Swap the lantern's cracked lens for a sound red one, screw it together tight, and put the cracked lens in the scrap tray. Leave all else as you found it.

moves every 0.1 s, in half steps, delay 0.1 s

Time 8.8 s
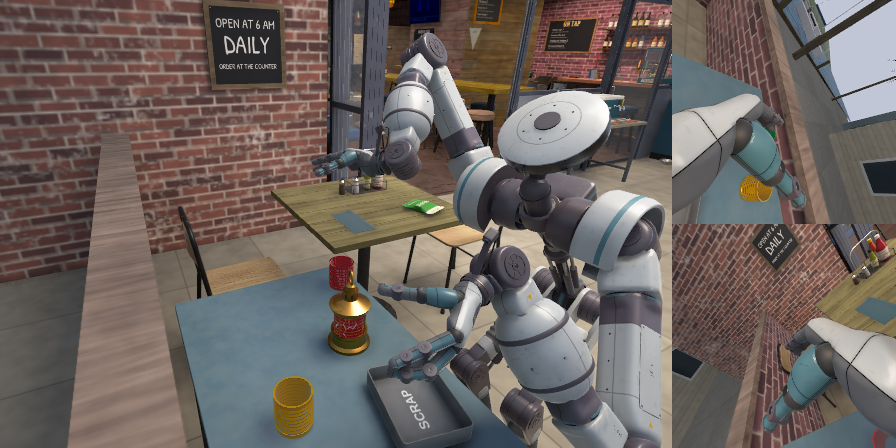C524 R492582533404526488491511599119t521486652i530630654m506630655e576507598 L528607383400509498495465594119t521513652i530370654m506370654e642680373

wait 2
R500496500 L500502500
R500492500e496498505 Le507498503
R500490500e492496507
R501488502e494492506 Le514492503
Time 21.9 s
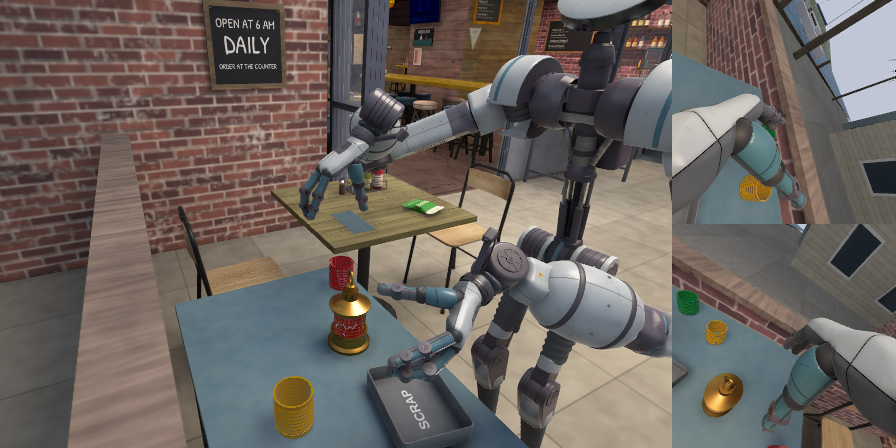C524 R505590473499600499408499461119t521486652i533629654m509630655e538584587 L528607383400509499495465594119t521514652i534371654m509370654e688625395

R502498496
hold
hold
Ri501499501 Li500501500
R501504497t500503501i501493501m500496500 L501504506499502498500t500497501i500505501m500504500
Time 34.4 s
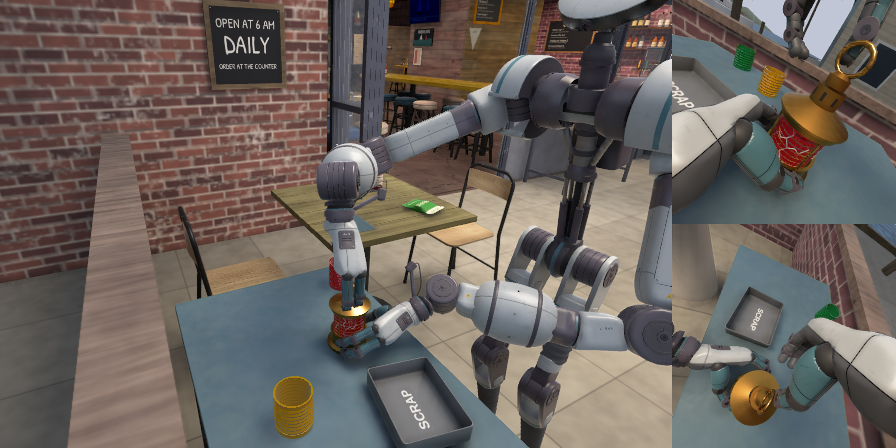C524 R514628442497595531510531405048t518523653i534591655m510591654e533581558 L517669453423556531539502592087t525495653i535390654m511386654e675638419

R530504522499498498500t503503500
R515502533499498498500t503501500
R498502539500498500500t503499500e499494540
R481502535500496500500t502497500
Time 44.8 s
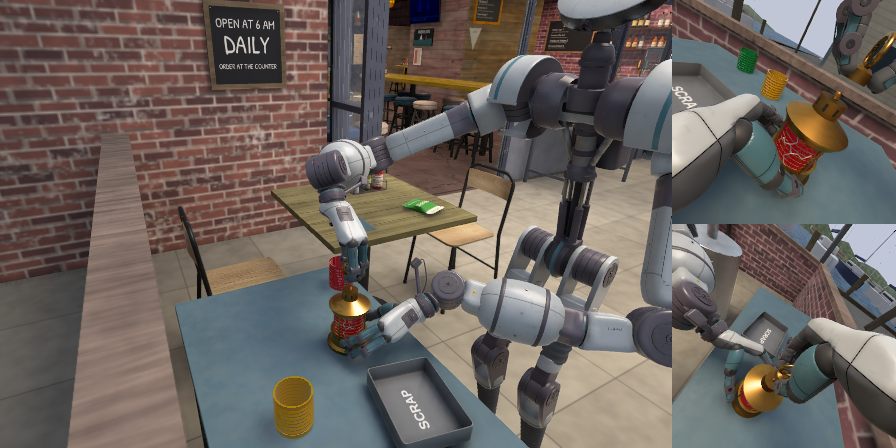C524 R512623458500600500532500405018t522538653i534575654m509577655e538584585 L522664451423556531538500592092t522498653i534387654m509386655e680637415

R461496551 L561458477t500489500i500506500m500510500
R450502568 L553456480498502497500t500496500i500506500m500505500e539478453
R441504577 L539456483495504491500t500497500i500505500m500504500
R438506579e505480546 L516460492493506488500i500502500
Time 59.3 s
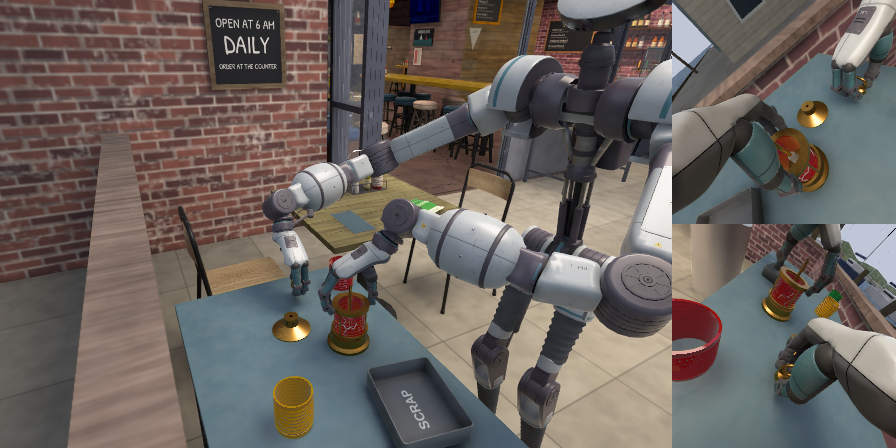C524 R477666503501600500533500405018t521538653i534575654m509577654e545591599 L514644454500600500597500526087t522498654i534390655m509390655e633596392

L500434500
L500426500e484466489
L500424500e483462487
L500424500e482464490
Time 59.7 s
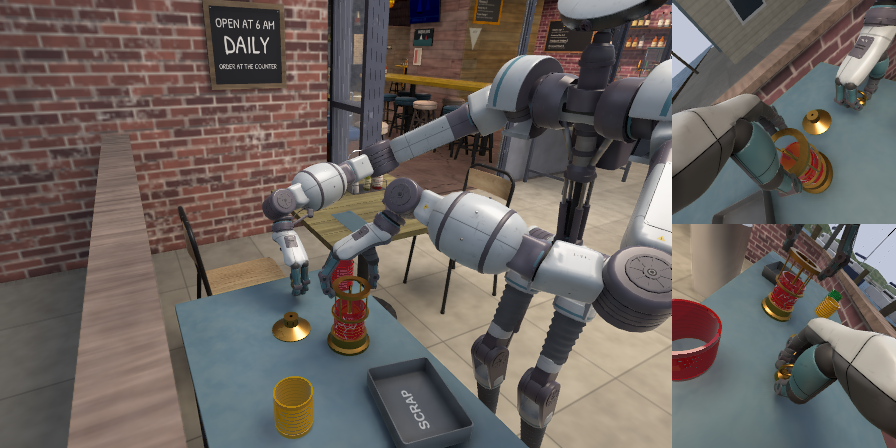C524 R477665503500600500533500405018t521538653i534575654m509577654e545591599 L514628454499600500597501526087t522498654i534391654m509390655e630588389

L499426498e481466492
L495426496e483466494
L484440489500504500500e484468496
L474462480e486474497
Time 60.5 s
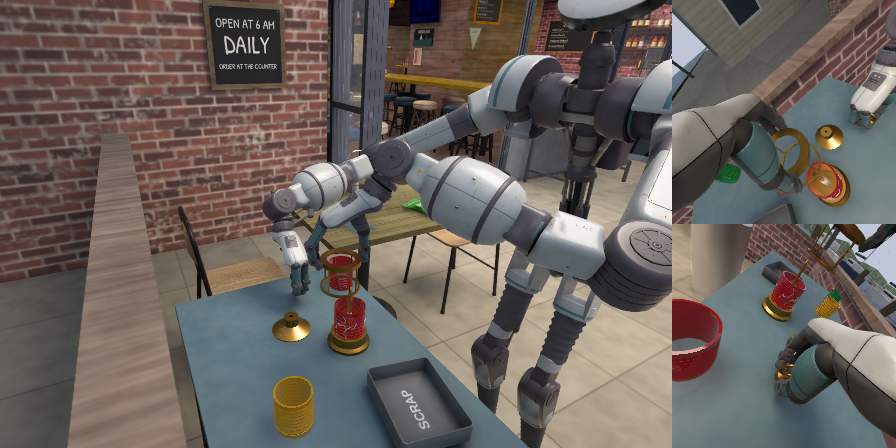C524 R477666503500600500533500405018t521538653i534575654m509577654e545591599 L504612446500600500598500521087t522498654i534391654m509390655e624579389

L427550444501510502500e485498514
L429556445499510503500e484500516
L438566451499508503500e483510522
Rt502513497i498493498 L450582460499506503500e488520526
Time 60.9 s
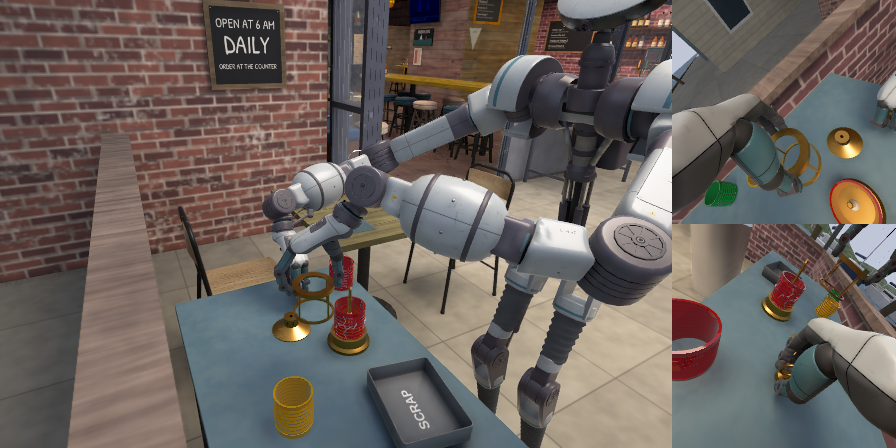C524 R477665503500600500533500405018t521538653i534575654m509577654e545591599 L488623434501600500599499513087t522498654i534391654m509390655e619579393

L465594472499504503500e492530526
L477594481e497532525
L490588492499502503500
L496574498
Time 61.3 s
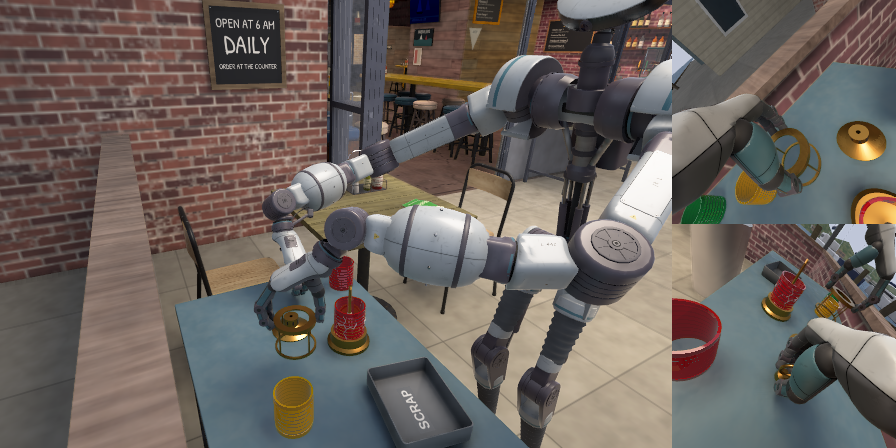C524 R477666503501600500533500405018t521538653i533575655m509576654e545591599 L482643429501600500599499511087t522498654i534391654m509390655e618586399

L500556500
L503542501
L500524500
L501518502
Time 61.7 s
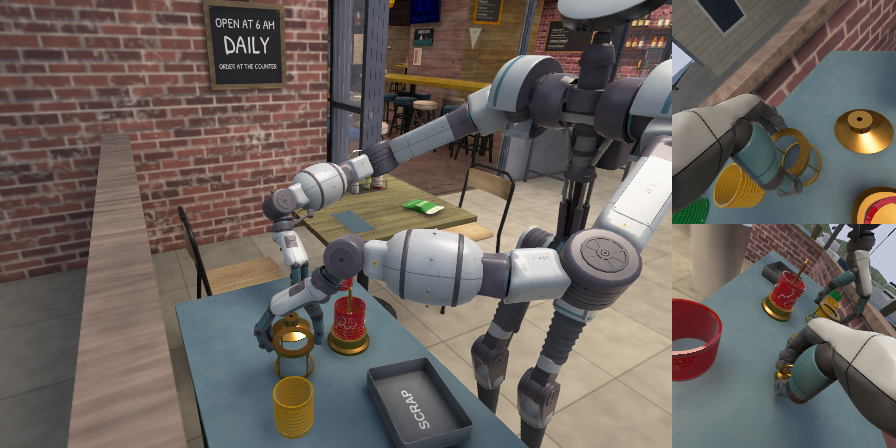C524 R477665503500600500533500405018t521538653i533575655m509576654e545591599 L481654428500600500599500510087t522498654i534391654m509390655e618590402

hold
hold
hold
Lt500491500i500504500m500504500
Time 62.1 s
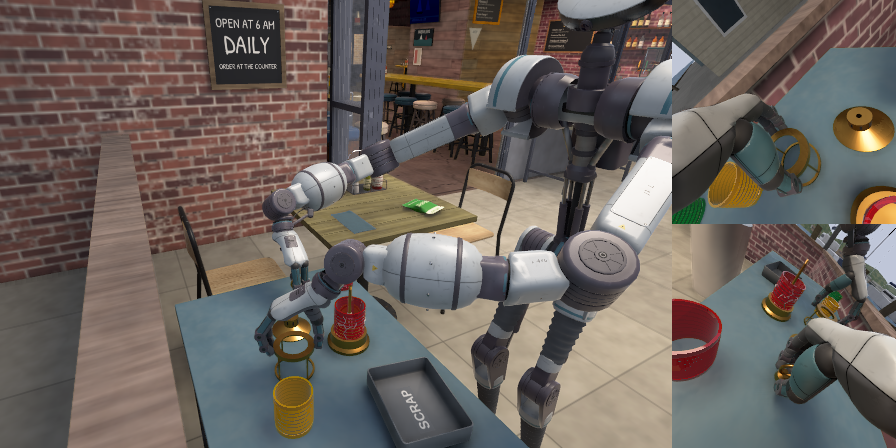C524 R477666503500600500533500405018t521538653i533575655m509576654e545591599 L481656429500600500599500510088t522498653i534390654m509390655e618590402

Lt500497500i500501500m500501500
L500498500t500501500i500499500m500499500
hold
L500496500t500501500i500499500m500499500
Li500499500m500499500
L500492500t500503500i500497500m500497500
L500484500t500507500i500492500m500492500
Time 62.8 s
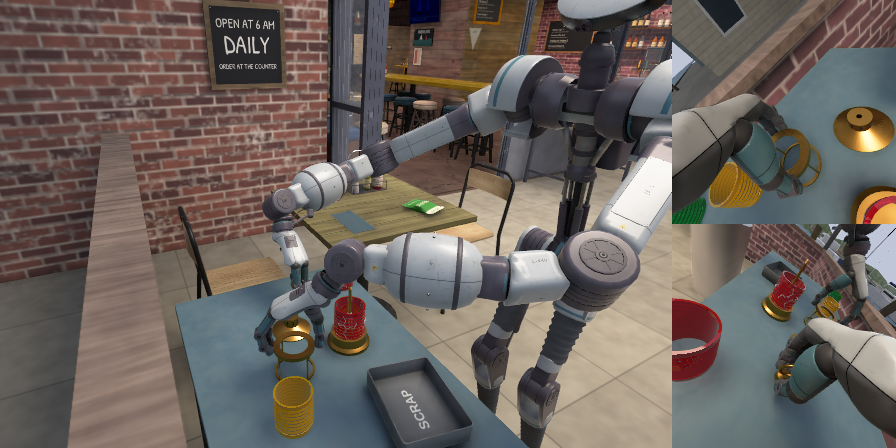C524 R477665503500600500533500405018t521538653i533575655m509576654e545591599 L481656429500600500599500510091t521500653i534389654m509388655e618590402

L500466500t500510500i500488500m500489500
L503452501t500507500m500491500e500478484
L508452502505498501500t500502500e506482480
L515462502509496504500t500498500e517494478
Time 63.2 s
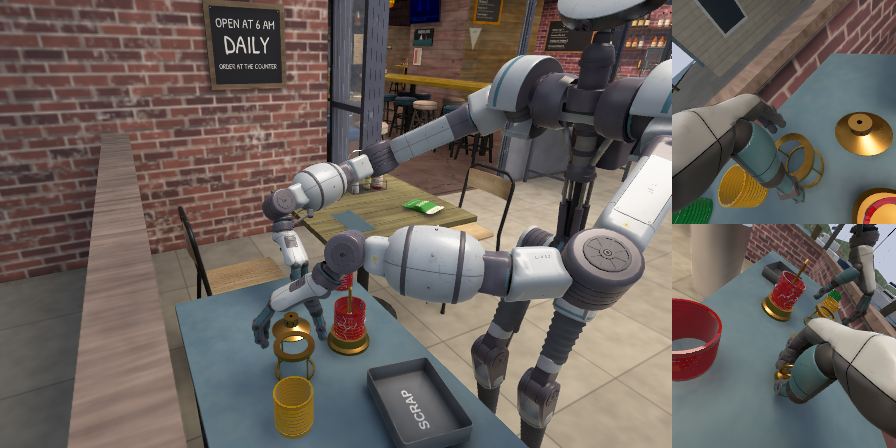C524 R477665503500600500533500405018t521538653i533575655m509576654e545591599 L481649429500600500599500510113t521510653i534377654m509378655e618588400

L524482502514492503500e529512475
L533490504520490506500
L544498506526486508500
L549496508530484510500
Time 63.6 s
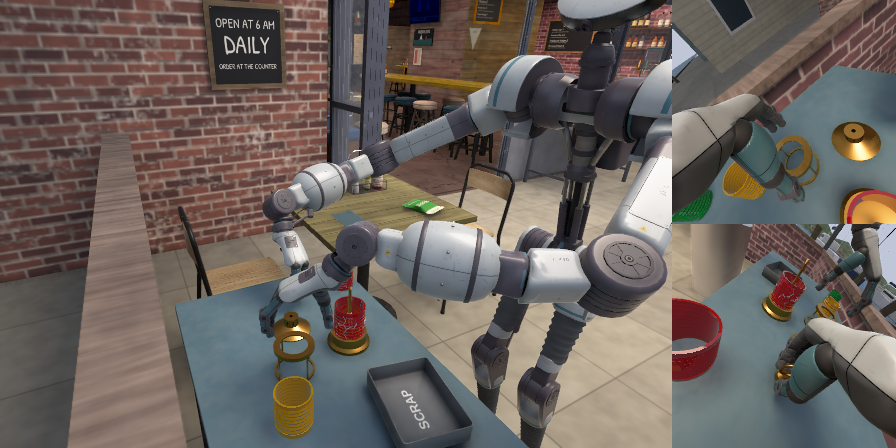C524 R477666503501600500533500405018t521538653i533575655m509576654e545591599 L486644430496599510599503516111t521508653i534376654m509376655e625589395

L553498510531484512500
L555502509533484513500
L553502510533482513500
L553500510533482513500
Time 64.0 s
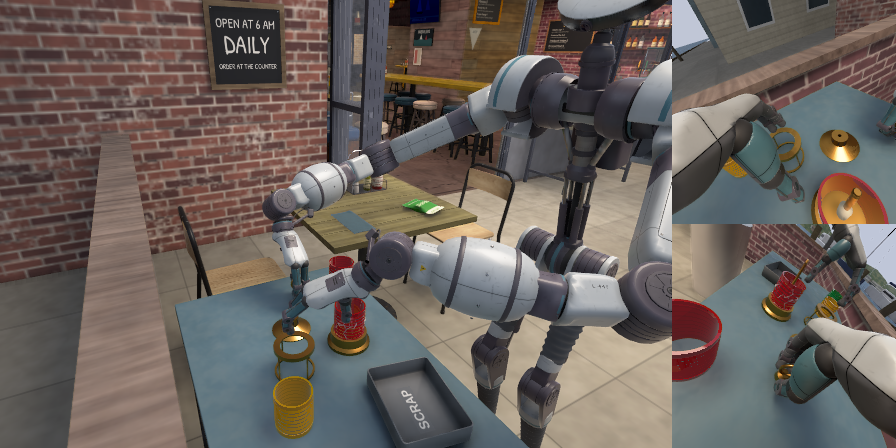C524 R477666503501600500533500405018t521538653i533575655m509576654e545591599 L498642433483593533595507531112t521508653i534376654m509376655e645603389

L555500514533484513500
L557502513532484511500e581544498
L556504511532484511500e582544504
L554502512533484513500e583546513
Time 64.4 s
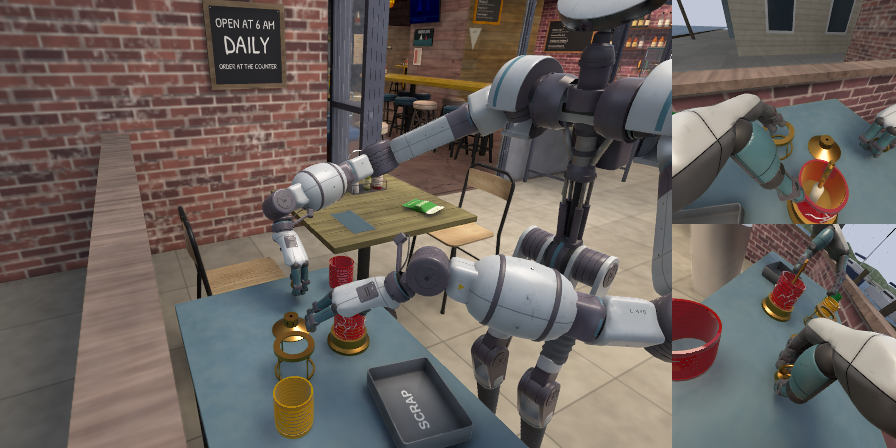C524 R477665503501600500533499405018t521538653i533575655m509576654e545591599 L510642437469580551589506545112t521508653i534376654m509376655e663613389

L550504514533484513500e580548520
L548504513531484512500e575546525
L542504512524486509500
L533502508520490506500
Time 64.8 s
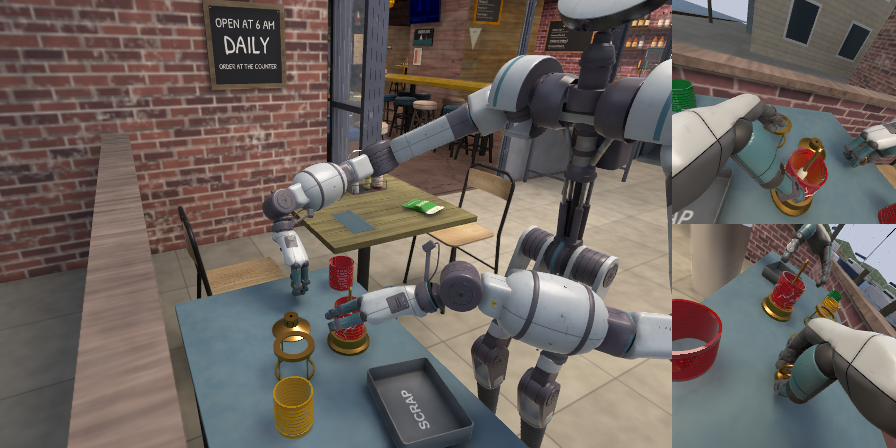C524 R477666503501600500533500405018t521538653i533575655m509576654e545591599 L519641439457566562583503555112t521508653i534376654m509376655e676620392

L520502506515494505500
L512504504509496504500
hold
hold
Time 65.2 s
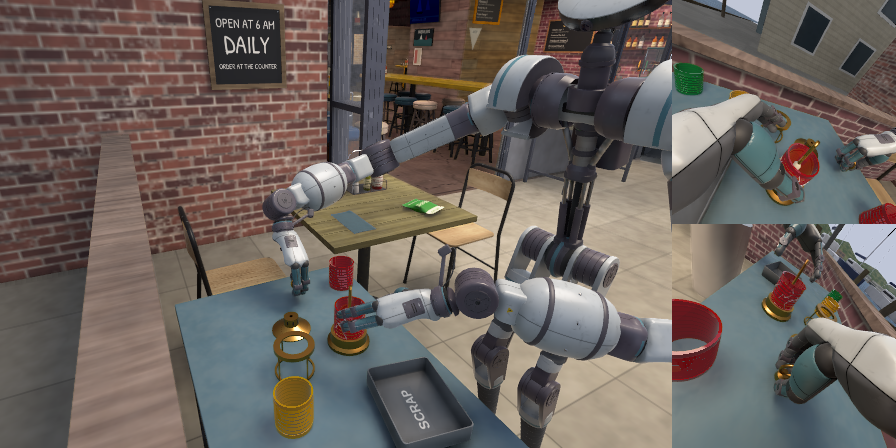C524 R477665503500600500533500405018t521538653i533575655m509576654e545591599 L524641441450556566580500560112t521508653i534376654m509376655e684626397

hold
hold
L497504507t500497500i500502500m500501500
L492512514t500494500i500506500m500505500
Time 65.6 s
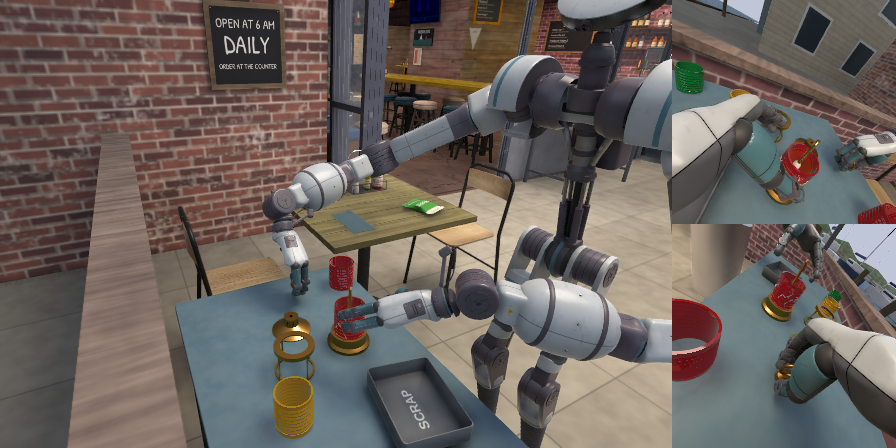C524 R477665503500600500533500405018t521538653i533575655m509576654e545591599 L524642441450556566580500560110t521507653i534377655m509376655e684626397

L482522527t500494500
L473532537t500494500i500505500m500505500
L470536544t500494500i500505500m500505500
L471534541t500494500i500505500m500505500
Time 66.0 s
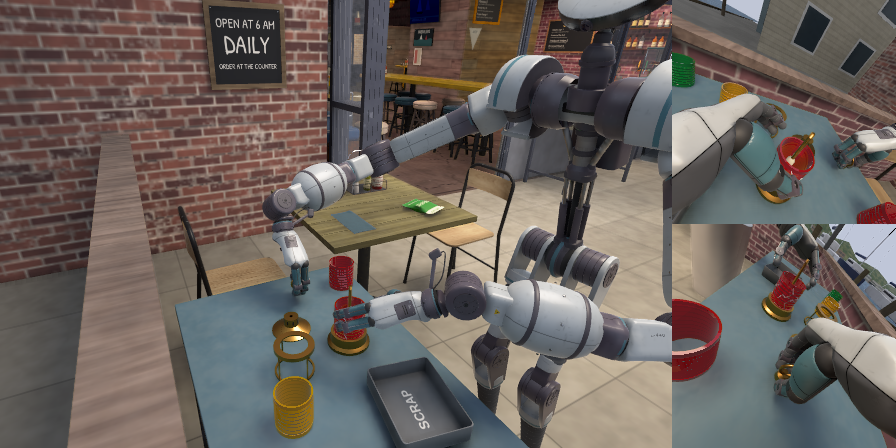C524 R477666503500600500533500405018t521538653i533575655m509576654e545591599 L520647447451556566580500560097t522500653i534383655m509382655e680629402

L477524532t500494500i500505500m500505500
L487516517t500494500i500505500m500505500
L495508508t500495500i500505500m500505500
Lt500495500i500505500m500505500
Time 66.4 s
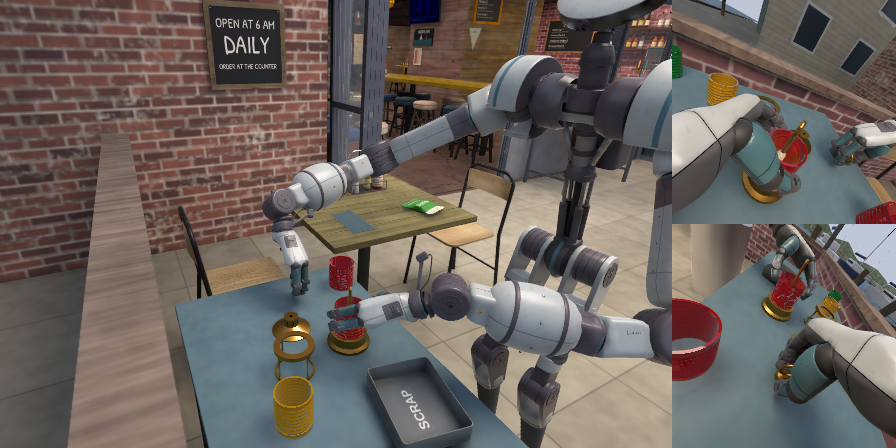C524 R477665503500600500533500405018t521538653i533575655m509576654e545591599 L515652453451556566580500560082t522492653i534391655m509389655e676633409

Lt500495500i500505500m500505500
Lt500495500i500505500m500505500
Lt500496500i500505500m500505500
Lt500498500i500501500m500501500
Lt500493500i500502500m500502499
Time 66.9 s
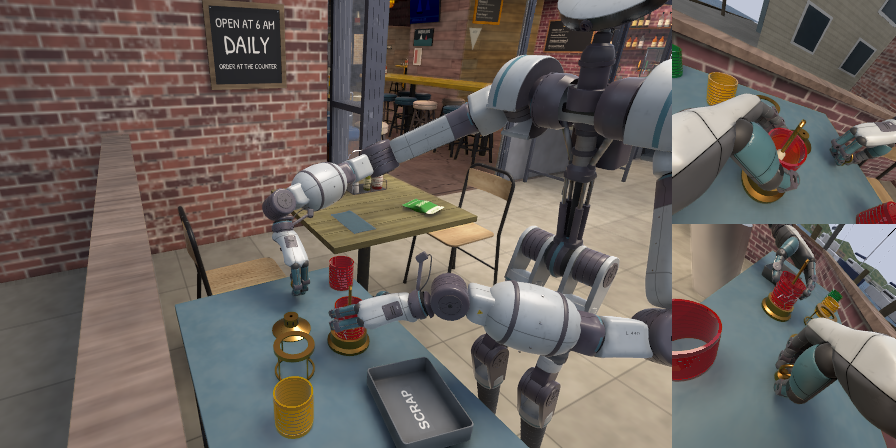C524 R477666503500600500533500405018t521538653i533575655m509576654e545591599 L515652453450556566580500560073t522488653i534396654m509394654e676633409

Lt500488500i500505500m500504499
Rt501513496m500495498 Lt500486499i499506500m500506499
Li499507500m500507499
Lt501487499
Li500508500m500508499
hold
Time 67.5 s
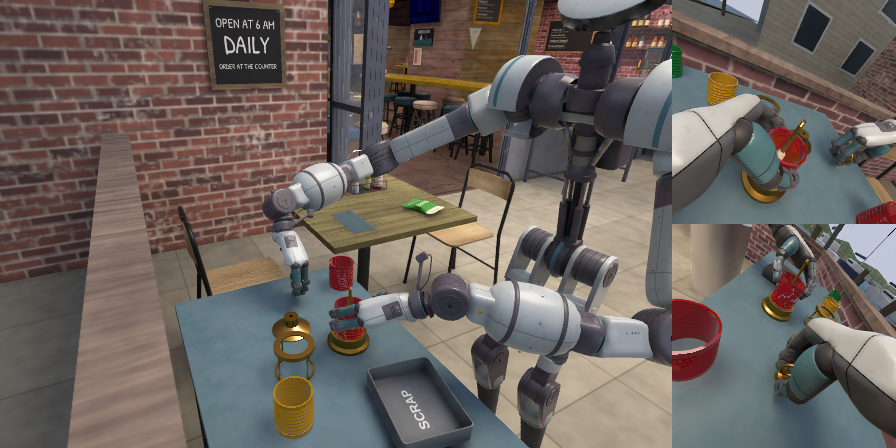C524 R477666503500600500533500405018t521538653i533575655m509577654e545591599 L515652453450556566580500560071t522487653i534396655m509394654e676633409

hold
L500490500
L500480500
L499462498e494490487
L500446500e492486484
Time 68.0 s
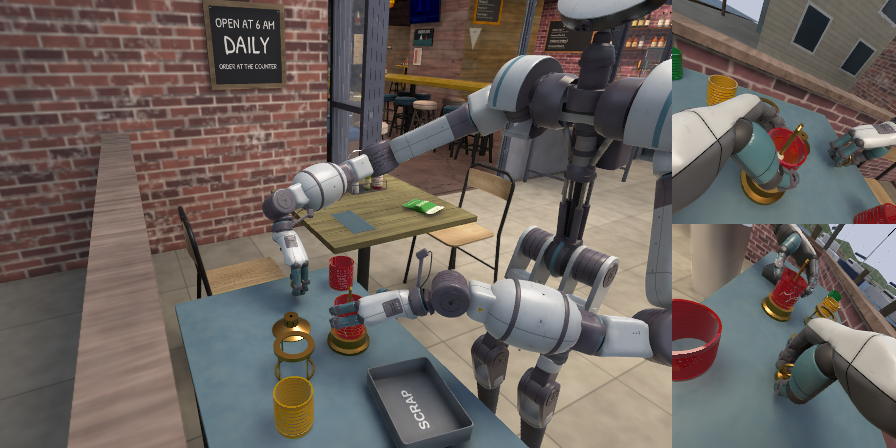C524 R477665503500600500533500405018t521538653i533575655m509577654e545591599 L515649453450556566580500560071t521487653i534396655m509394654e675632409

L500432500e488486484
L501426502e485486483
L501426502e484486481
L500422500e482484483
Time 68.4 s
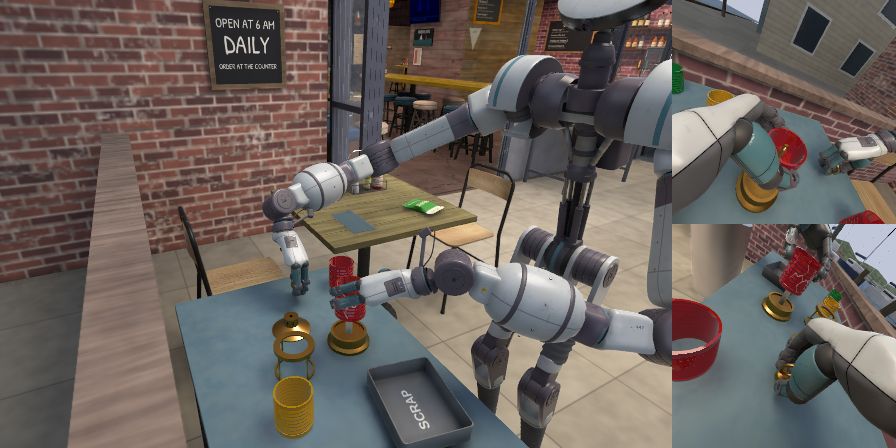C524 R477666503501600500533500405018t521538653i533575655m509577654e545591599 L515632453450556566580500560071t521487653i534396655m509395654e672629404

L501422497e480480482
L502424496500500500500e481480484
L508438490500496500500e491486485
L515456482500494500500e504494488
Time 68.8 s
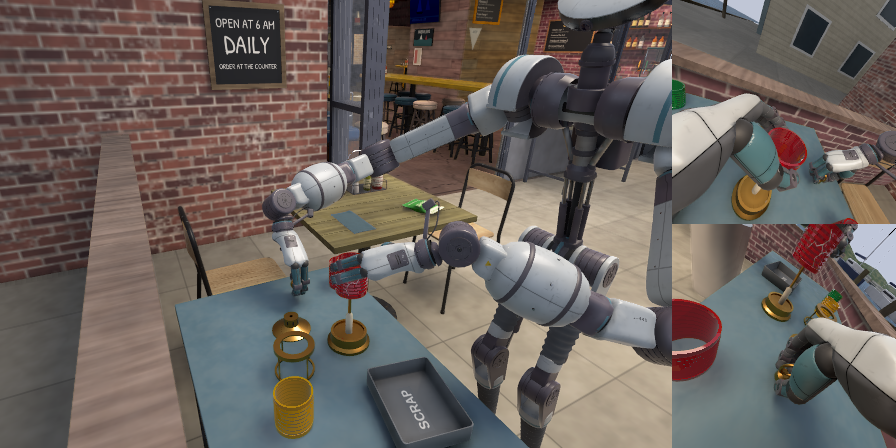C524 R477665503500600500533500405018t521538653i533575655m509577654e545591599 L516617453450556566579500561071t522487653i534396655m509395654e669626402

L523484468500490500500e524504493
L530506454500486500500
L540530443500482500500
L544546434500478500500
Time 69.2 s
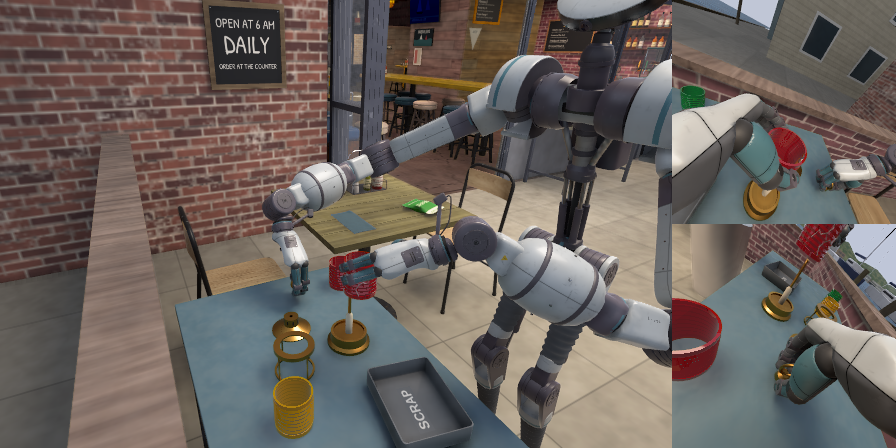C524 R477666503501600500533500405018t521538653i533575655m509577654e545591599 L522617442443557560572500569071t521487653i534396655m509395654e677627401

L548556432501476502500
L548558429501474502500e580526524
L550560428500474500500e575522525
L550558428500474500500e570522530
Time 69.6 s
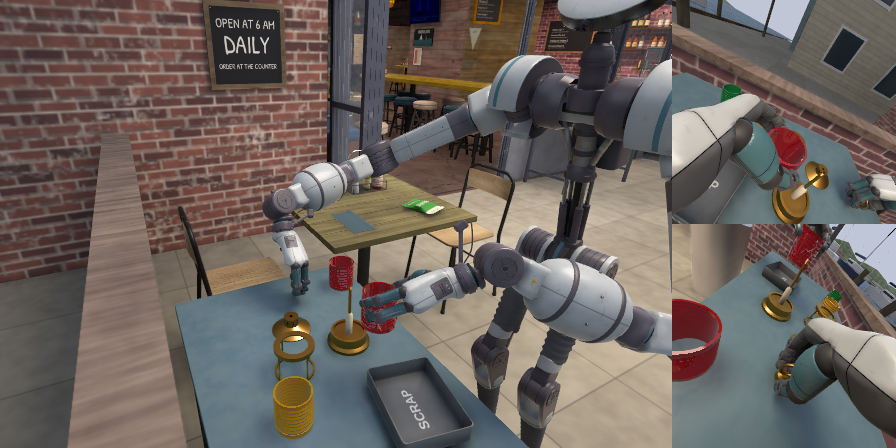C524 R477665503500600500533499405018t521538653i533575655m509577654e545591599 L533629426433556548558500581071t521487653i534396655m509395654e694633405

L550560428500474500500e567522537
L548560429498474501500e561520540
L547558430498476501500e555520541
L544560434499476498500e547520544
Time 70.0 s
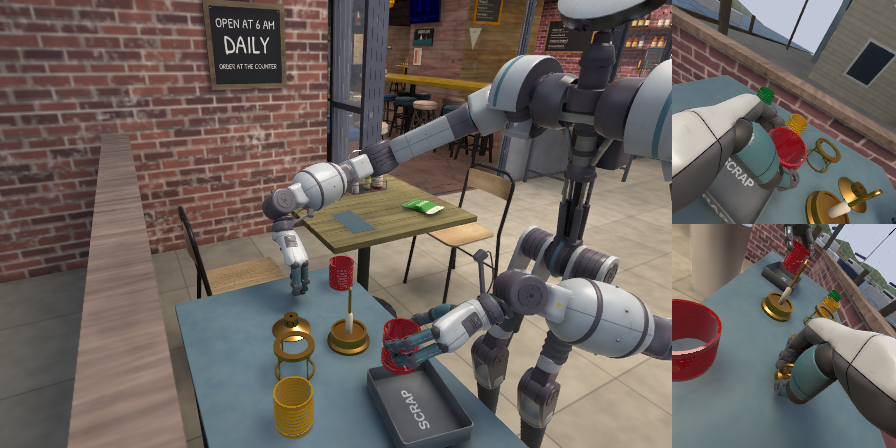C524 R477665503500600500533499405018t521538653i533575655m509577654e545591599 L543642410425556535542500591071t521487653i534396655m509395654e708637413

L533562450500482500500
L520558467500488500500
L511552484
L502538496500496500500
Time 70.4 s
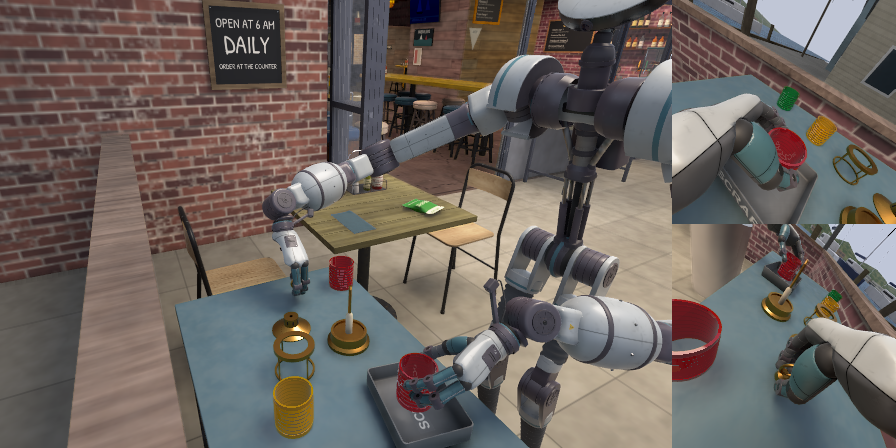C524 R477666503500600500533500405018t521538653i533575655m509577654e545591599 L549654402422556528534500594071t521487653i534397655m509395654e714640420

L500526500
L500518500
L500508500
hold
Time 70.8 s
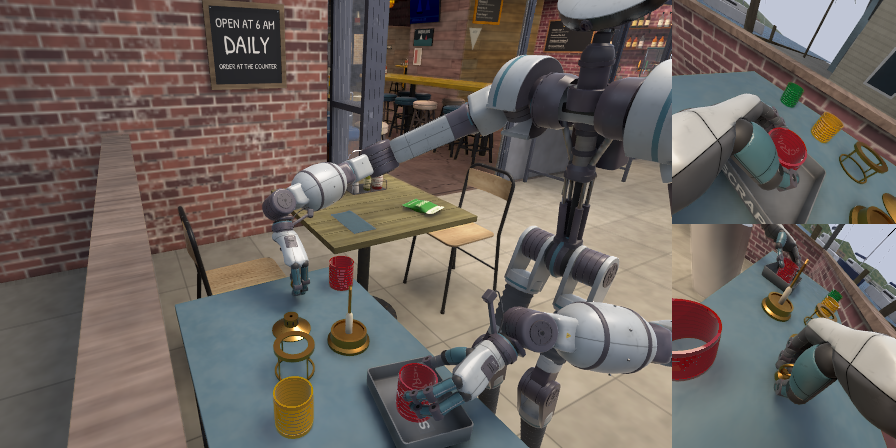C524 R477665503500600500533500405018t521538653i533575655m509577654e545591599 L549658402422556527533500595071t522487653i534396655m509395654e714641423

hold
L502500499t501490500i499505500m500505500
Lt500497500i500502500m500502500
Lt500501500i500499500m500499500
hold
L502498499i500499500m500499500
Lt500501500i500499500m500499500
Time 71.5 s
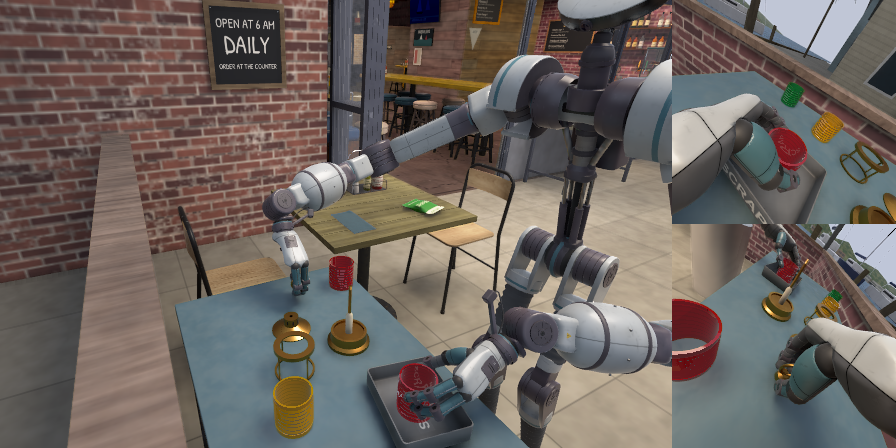C524 R477666503500600500533500405018t521538653i533575655m509577654e545591599 L549658402422556527533500595075t522489653i534395655m509393654e714641423

Lt500503500i500497500m500497500
Lt500508500i500493500m500493500
L506496499t500510500i500491500m500491500e505494490
L511492496t500511500i500490500m500490500
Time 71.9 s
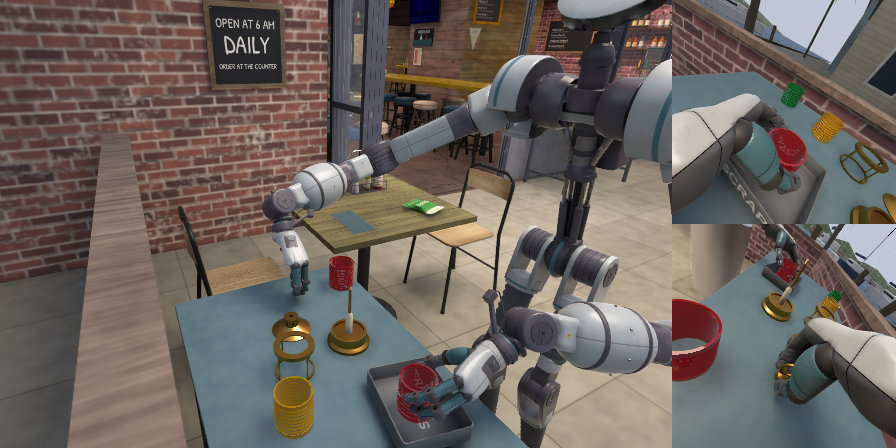C524 R477666503500600500533500405018t521538653i533575655m509577654e545591599 L550658401422556527532500595088t522496653i534388655m509386655e715640422

L524482490t500510500i499490500m500490500
L539472488t500509500i499491500m500491500
L552464485m500495500
L555460486i500498500
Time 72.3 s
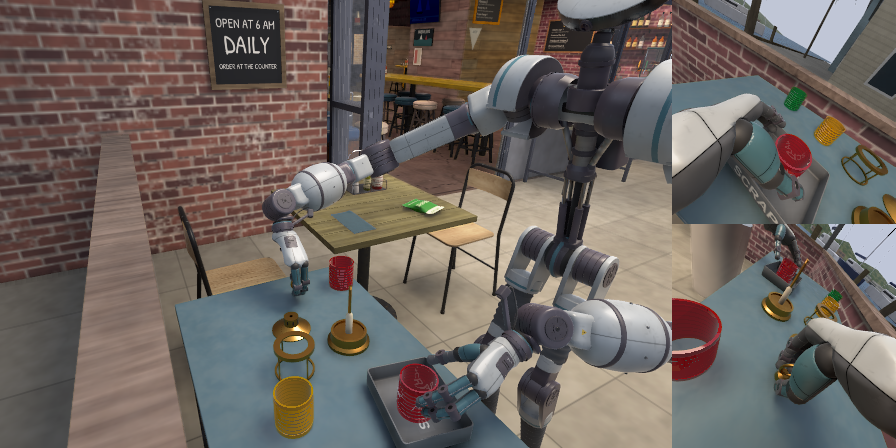C524 R477666503501600500533499405018t521538653i533575655m509577654e545591599 L557652399422556527532500595112t521508653i533376655m510375655e722637418

L543466498500502500500
L525476518500504500500e527484484
L504486537500506500500
L486494555500508500500
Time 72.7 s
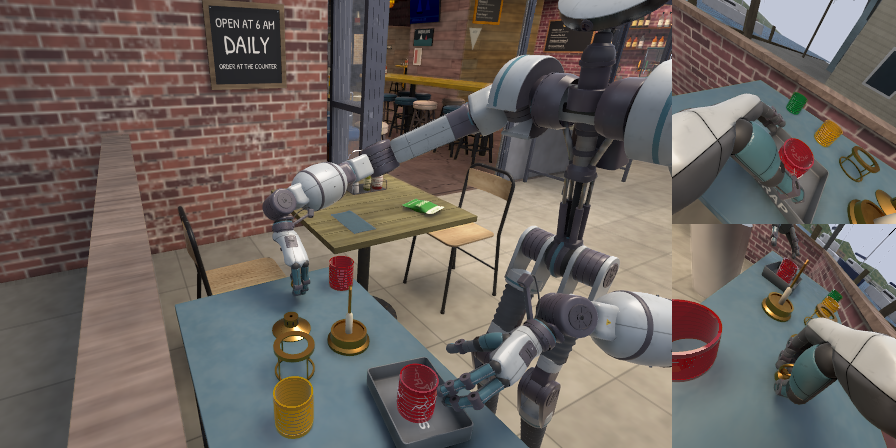C524 R477666503500600500533500405018t521538653i533575655m509577654e545591599 L564647402422556529535500594113t521508653i533376655m510375655e729634416

L474498574500508500500
L468500587500510500500e467524531
L464502596500510500500e463524532
L463502597500510500500e460524534
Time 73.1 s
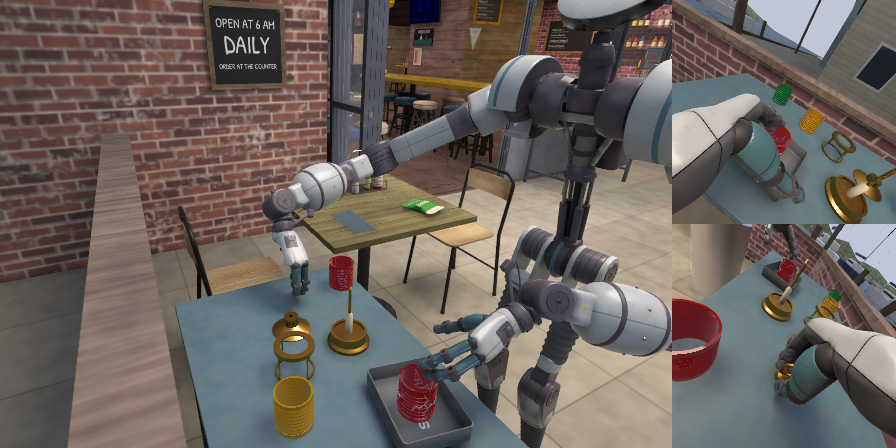C524 R477665503500600500533500405018t521538653i533575655m509577654e545591599 L558646417424556533540500592113t521508653i533376655m510375655e724638420

L461502598501512502500e458524539
L463502597501512502500e458522539
L465502598500512500500e458522539
L464502599500510500500e455520538
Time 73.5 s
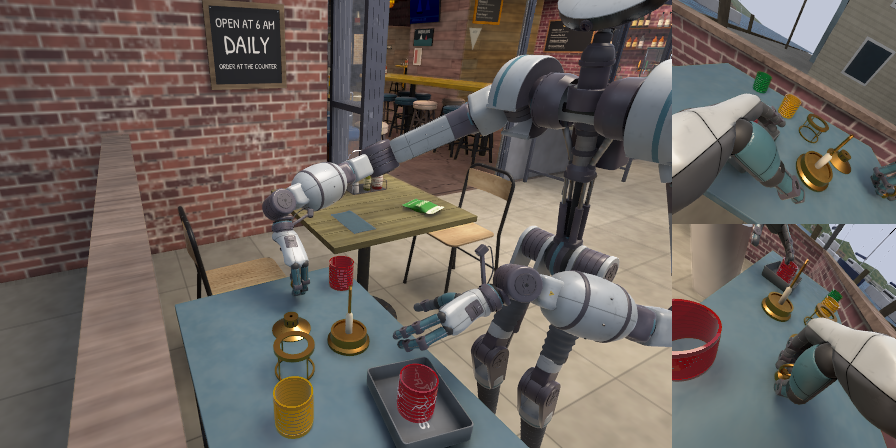C524 R477666503500600500533500405018t521538653i533575655m509577654e545591599 L549647442427556540548500587113t521508653i533376655m510375655e713645431

L463502597500510500500e454518539
L463502597500512500500e455516541
L463504597502512499500e454514544
L463502597503512501500e454512544
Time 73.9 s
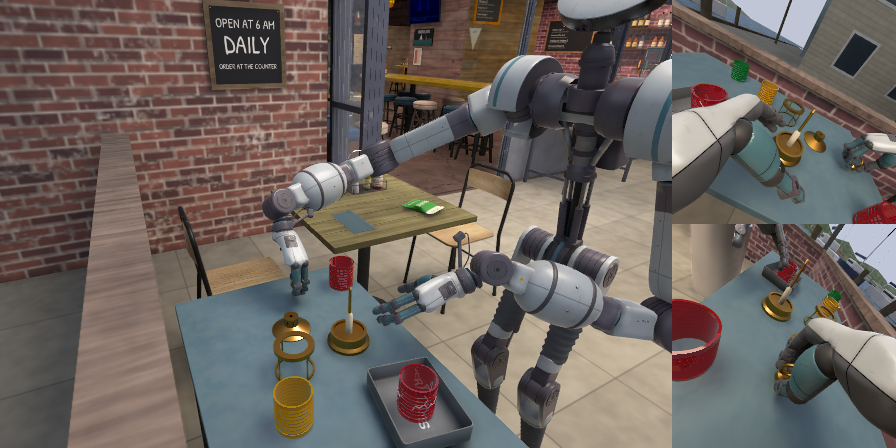C524 R477666503501600500533500405018t521538653i533575655m509577654e545591599 L540648464431556546555500583113t521508653i533376655m510375655e702648441

L463502597501510502500e454510544
L464504599500510500500e448504522
L463500597500512500500e441500503
L463502594500512500500e444500515
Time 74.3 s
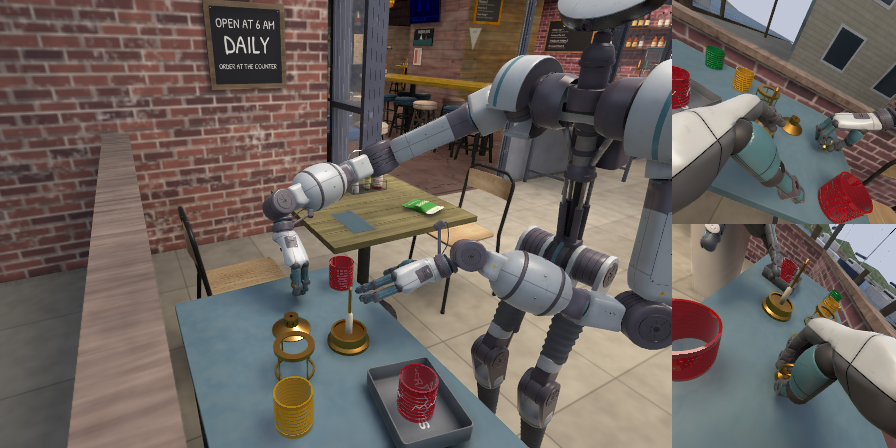C524 R477665503500600500533500405018t521538653i533575655m509577654e545591599 L532648486434555551562500579113t521508653i534376655m510375655e691649447

L467504592500510500500e451502534
L468500587500510500500e454500539
L472500573500508500500e462500534
L478502557501506502500e470500527
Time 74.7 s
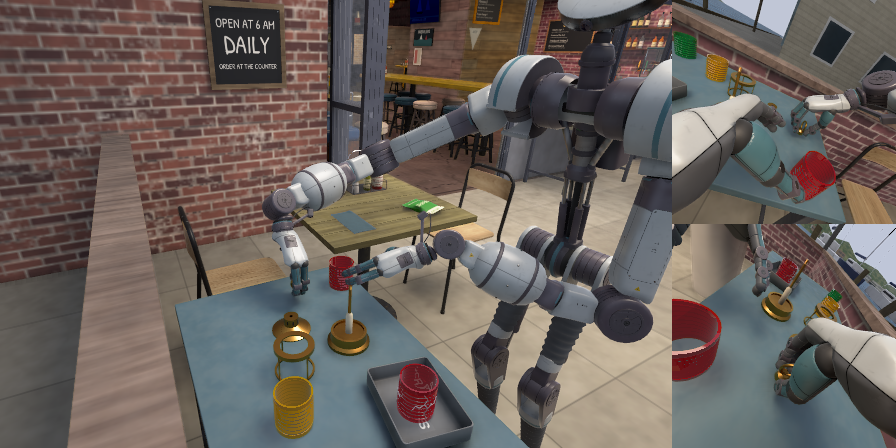C524 R477665503500600500533500405018t521538653i533575655m509577654e545591599 L525649505438556556567500574113t521508653i534376655m510375655e681650455

L488502538500504500500
L492500521500504500500
L496498509
hold
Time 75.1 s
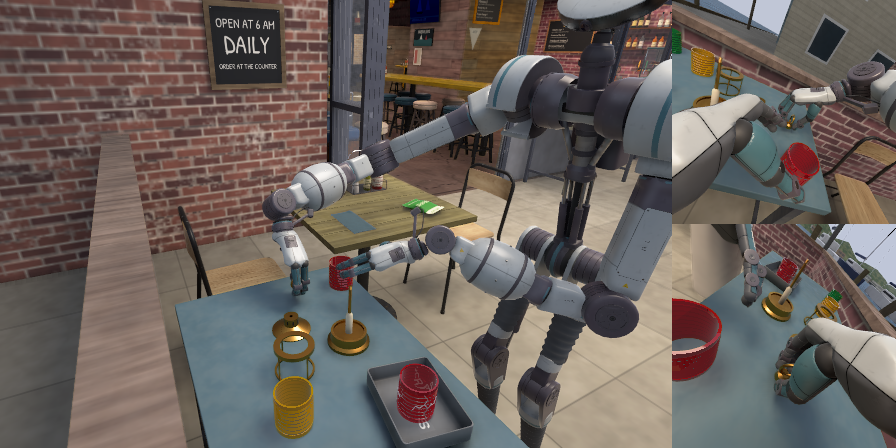C524 R477665503500600500533500405018t521538653i533575655m509577654e545591599 L523649511440555557569501572113t521508653i534376655m510375655e677650457

hold
hold
L493504504t500498500i500501500m500501500
L487512510t500495500i500504500m500505500
L476522522i500504500
